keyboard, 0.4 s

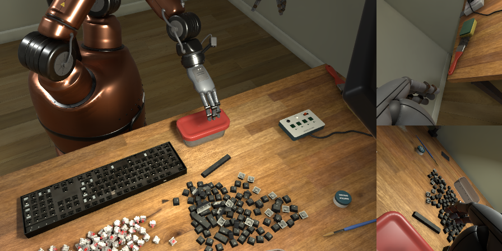R 48 625 672, 2 100 5, 44 4 -90, 81, tips 13 -24 96, 17 103 96, 3 103 97, -10 104 94. L 285 568 1097, 0 100 0, -97 0 24, 81, tips 13 10 103, 18 -89 104, 3 -89 105, -11 -90 102. Camera 770, 0 73 68, 100 0 0

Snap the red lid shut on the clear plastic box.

esc
